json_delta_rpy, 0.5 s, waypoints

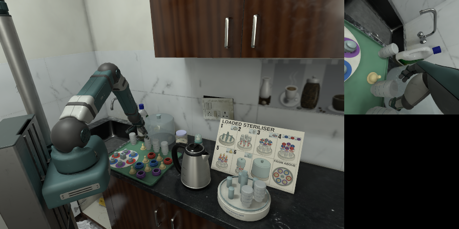R 422 534 114, 40 -4 -91, 9 100 0, 56, tips 15 11 125, 23 83 125, 7 83 125. Base. Camera 164 -662 752, 33 86 -38, 92 -38 -7

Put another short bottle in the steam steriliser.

{"arm": {"position": {"x": 0.8, "y": 0.9, "z": -32.6}, "rotation": {"roll": 0.1, "pitch": 0.1, "yaw": -0.1}, "grip": 0.46, "thumb": {"thumb_x": 0.1, "thumb_y": 6.4, "thumb_z": 0.0}, "index": {"index_x": 0.0, "index_y": -7.2, "index_z": 0.0}, "middle": {"middle_x": 0.0, "middle_y": -7.2, "middle_z": 0.0}}}
